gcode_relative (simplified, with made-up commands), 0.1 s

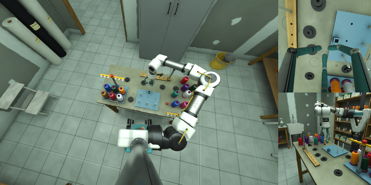R 523 -95 145, 1 2 -100, -86 52 0, 22, tips 0 -17 199, 15 9 200, -15 9 200. Base. Camera 73 -5 1037, 36 2 -93, 3 -100 0

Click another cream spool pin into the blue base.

G91 G1 X17.4 Y-15.7 Z0.2 A0.0 B0.0 C1.2 S21.8
